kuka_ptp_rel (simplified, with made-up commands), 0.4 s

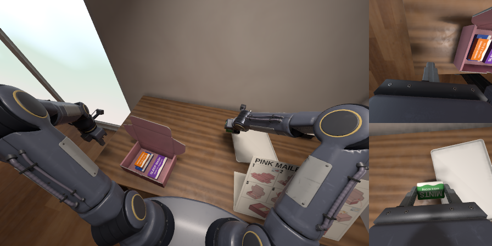R joints 1 41 10 99 -75 28 66, 594 -166 120, 51 -1 -86, -2 -100 0, 69. L joints 31 17 -15 99 -13 51 -48, 336 510 147, 0 0 -100, -18 -98 0, 0. Torso joints 512. Base. Head 11 49. Camera 49 16 742, 64 13 -76, 20 -98 0

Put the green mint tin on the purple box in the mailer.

R: PTP_REL {A1 -10.91, A2 -5.22, A3 -2.64, A4 15.96, A5 -12.61, A6 2.35, A7 26.29}
R: GRIP(67.0)
L: PTP_REL {A1 -0.04, A2 -0.03, A3 0.01, A4 -0.06, A5 -0.02, A6 0.11, A7 0.03}
L: GRIP(3.0)
